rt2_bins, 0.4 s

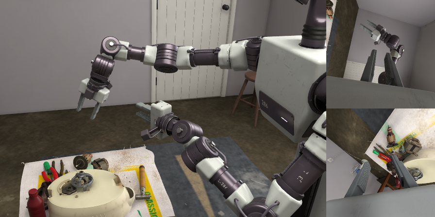R 681 -453 256, 36 -13 -92, -77 52 -37, 58. L 503 -212 376, 50 -87 0, 0 0 100, 22. Camera 657 718 828, -23 -87 -43, -97 24 2

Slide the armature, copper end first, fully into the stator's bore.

0 128 128 99 128 128 128 114 128 128 99 128 128 128 200
